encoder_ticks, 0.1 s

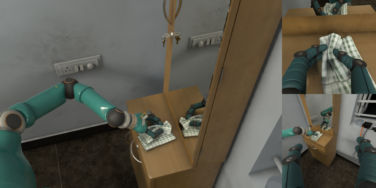R joints 63 82 50 142 98 -85 127, 425 -228 977, 78 53 -34, 56 -83 0, 126, tips 0 -75 146, 12 74 147, -12 74 147. L joints 93 61 -43 109 -148 79 -33, 713 175 692, 78 -1 -62, -6 -100 -7, 13, tips 0 16 144, 12 -12 145, -12 -18 145. Torso joints 171. Camera 427 -601 2019, 15 58 -80, 97 -26 0
2763,2979,2621,3659,3168,1078,3490,126,0,-75,146,12,74,147,-12,74,147,3101,2738,1560,3292,359,2947,1671,13,0,16,144,12,-12,145,-12,-18,145,171

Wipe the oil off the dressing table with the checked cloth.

2763,2980,2620,3659,3168,1079,3490,126,0,-75,146,12,74,147,-12,74,147,3060,2798,1586,3330,384,2923,1669,16,0,17,145,12,-13,146,-12,-21,147,171
